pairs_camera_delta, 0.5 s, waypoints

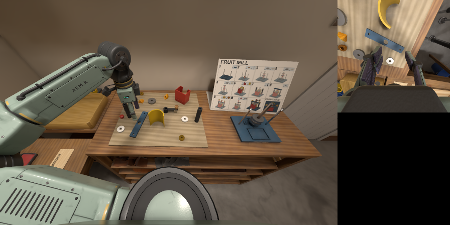R -159 -4 518, 1 67 75, 22 73 -65, 59. Base. Head 0 49. Camera 1338, 0 -66 -75

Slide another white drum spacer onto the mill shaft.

position x=-101 y=+38 z=+38 rotation rx=+0.0 ry=-0.3 rz=+0.1 grip=-3
